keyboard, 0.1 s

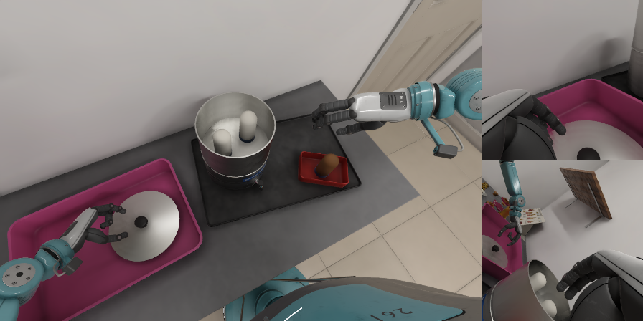R 200 381 270, -42 88 20, -90 -43 -1, 54, tips 15 12 124, 21 81 126, 4 81 125. L -309 612 110, 53 83 16, 30 0 -95, 32, tips 15 -14 124, 15 -79 126, 7 -44 74. Base. Camera 707, 2 90 44, 100 -2 0

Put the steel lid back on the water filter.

R> x1 L> x2 thumb 0 -2 0 index 0 2 0
